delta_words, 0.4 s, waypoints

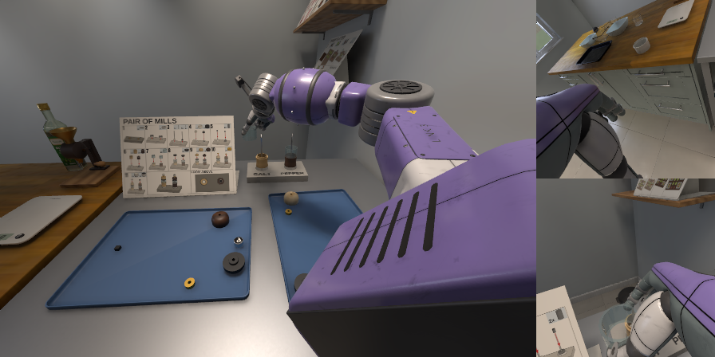R -63 209 695, -53 77 35, 55 1 84, 32, tips 15 13 124, 15 76 125, 7 44 63, -10 42 56. L -500 207 -328, 0 100 0, 78 0 -62, 96, tips 15 12 123, 21 -106 124, 4 -106 125, -13 -107 122. Base. Head -52 31. Camera 1343, 0 51 86, 100 0 0

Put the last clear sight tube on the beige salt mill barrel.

R right 30 up 24 away 69 tipaway 1 cw 7 close 15t501515498i502484497m500500500r500500500 L right 0 B500500500 E500500
